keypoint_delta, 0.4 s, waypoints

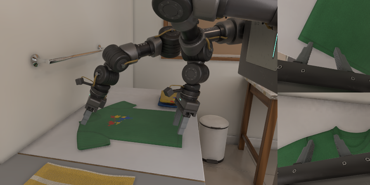R -220 342 780, -47 88 10, -6 -14 99, 52. L 149 337 691, -22 98 5, -9 -7 99, 55. Camera 384, 0 29 96, 100 -1 0

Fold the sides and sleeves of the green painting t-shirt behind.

R499507500470483503508503502 L507507507516504496475494508
